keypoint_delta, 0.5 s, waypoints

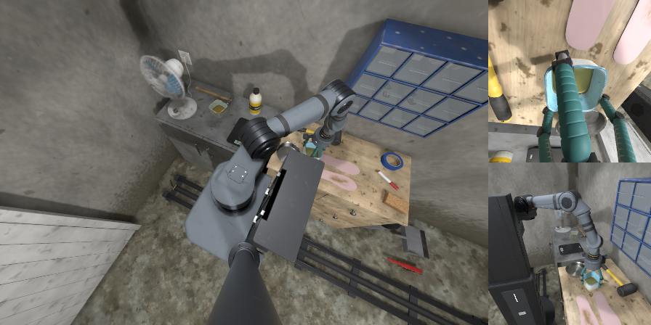R 414 892 475, 0 100 0, 57 0 -82, 105. Camera 915, 0 91 41, 100 0 0

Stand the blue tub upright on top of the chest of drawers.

R500500500486500519514500483
